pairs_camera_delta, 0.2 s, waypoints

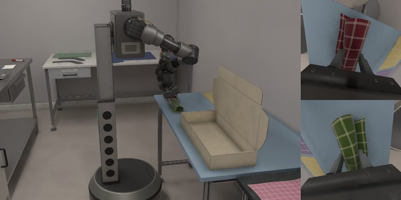R 177 23 2117, 40 84 37, -90 44 -1, 45. L 151 -45 2304, 40 84 37, 90 -44 1, 47. Base. Camera 776, -1 -94 -34

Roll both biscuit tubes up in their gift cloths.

R: position x=+0 y=+0 z=+0 grip=+14 | L: position x=+0 y=+0 z=+0 grip=+14 | base forward=+0 left=+0 turn_left=+0.0
